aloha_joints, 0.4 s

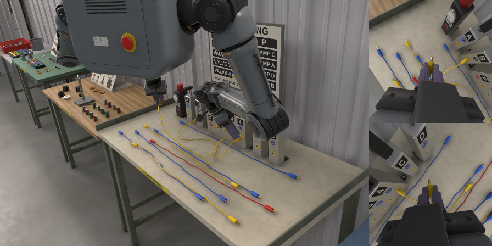R joints 10 20 -53 102 -24 -107 139, 353 -133 142, 22 -44 -87, -90 -44 0, 13. L joints 30 53 -59 108 -56 -62 139, 460 303 186, 45 21 -87, 44 -90 0, 13. Torso joints 678. Base. Camera -705 -606 774, 75 50 -44, 52 -85 -9
[0.530, 0.926, -1.021, 1.887, -0.971, -1.084, 2.431, 0.14, 0.169, 0.351, -0.925, 1.789, -0.424, -1.862, 2.426, 0.14, 0.678, 0.000, 0.000, 0.000]

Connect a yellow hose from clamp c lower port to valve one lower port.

[0.531, 0.923, -1.023, 1.886, -0.973, -1.094, 2.431, 0.00, 0.168, 0.351, -0.923, 1.790, -0.423, -1.861, 2.425, 0.00, 0.678, 0.032, 0.002, 0.172]
